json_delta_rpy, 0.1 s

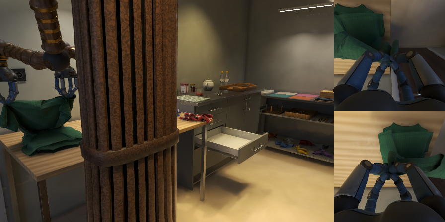R 643 -73 1091, 0 0 -100, 70 72 0, 12, tips 0 -16 174, 12 0 172, -1 15 173, -13 0 172. L 676 242 1090, 0 1 -100, -71 70 0, 7, tips 0 14 174, 12 1 173, 0 -13 173, -13 0 173. Base. Camera -809 517 1319, 69 -69 -22, -71 -70 0

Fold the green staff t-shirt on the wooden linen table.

{"right": {"position": {"x": 0.1, "y": 0.1, "z": 9.2}, "grip": 0.00}, "left": {"position": {"x": 0.2, "y": 0.3, "z": 8.5}, "grip": 0.00}}
